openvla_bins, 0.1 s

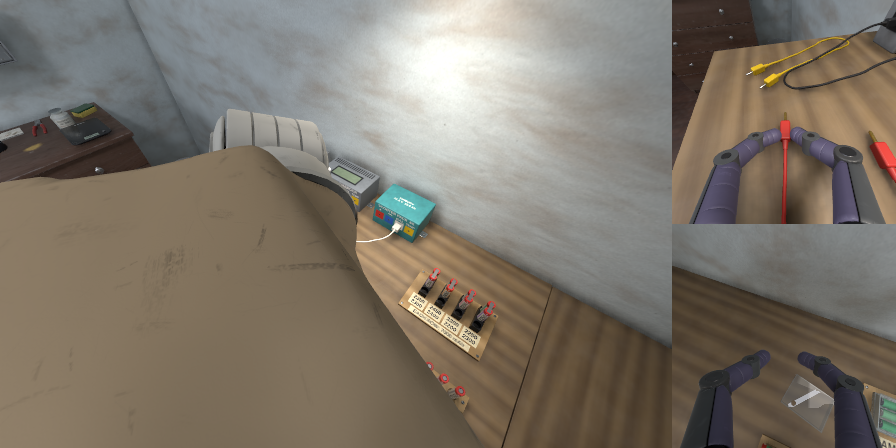R 496 582 171, 60 66 45, -35 72 -60, 31, tips 0 -24 146, 0 24 146. L -162 58 848, -53 -10 85, 76 -50 42, 9, tips 0 15 144, 0 -10 143. Base. Head 75 50. Camera 1524, 0 -64 -77

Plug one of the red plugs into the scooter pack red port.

128 128 128 128 128 128 63 128 128 128 128 128 128 128 128 128 128 128 128 38 128 124 127 128 134 126 128 128 128 128 128
